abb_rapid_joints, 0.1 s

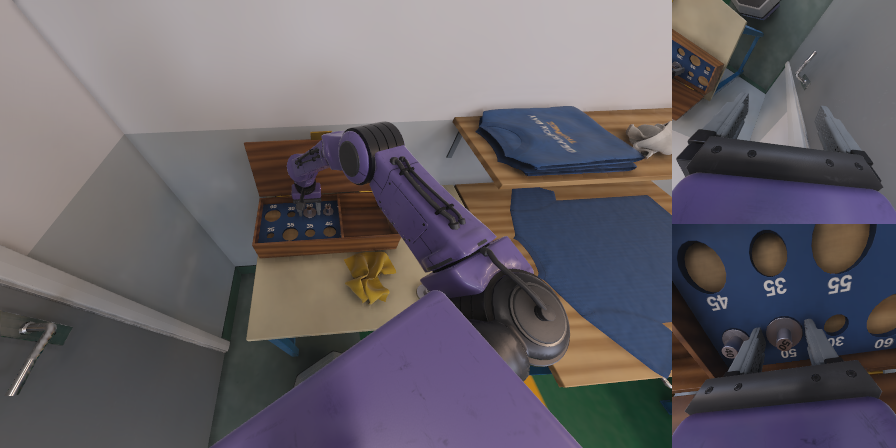R joints 105 3 7 59 4 -54 48, 619 -231 78, 0 0 -100, 45 90 0, 56. L joints 157 -14 -45 65 78 -135 18, 470 351 616, 0 0 -100, 0 100 0, 94. Torso joints 823. Base. Head -31 54. Camera 112 -38 739, 50 -30 -81, -52 -85 0
T_ROB_R: MoveAbsJ [105.0,2.8,7.4,59.0,3.5,-54.5,47.7], vmax, fine, tool0;
T_ROB_R: g_MoveTo 56.3;
T_ROB_L: MoveAbsJ [157.4,-14.5,-45.2,64.8,77.7,-135.5,18.2], vmax, fine, tool0;
T_ROB_L: g_MoveTo 94.0;
Set_torso [823.1];
Set_base [0.0,0.0,0.0];
Set_head [-31.4,54.3];

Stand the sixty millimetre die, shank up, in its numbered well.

T_ROB_R: MoveAbsJ [106.5,2.8,7.4,60.4,3.6,-54.6,47.9], vmax, fine, tool0;
T_ROB_R: g_MoveTo 63.3;
T_ROB_L: MoveAbsJ [157.5,-14.5,-45.3,64.8,77.7,-135.5,18.1], vmax, fine, tool0;
